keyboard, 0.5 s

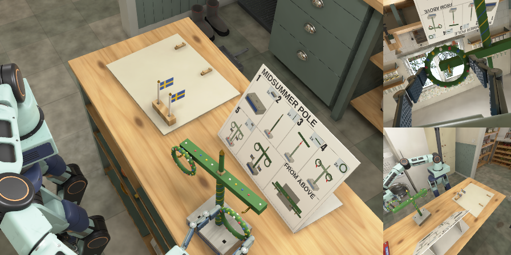R 95 890 410, 72 -1 69, -69 -1 72, 89. Base. Camera 1168, 1 79 62, 100 -1 0

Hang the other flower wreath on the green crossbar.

> d3 w2 x6
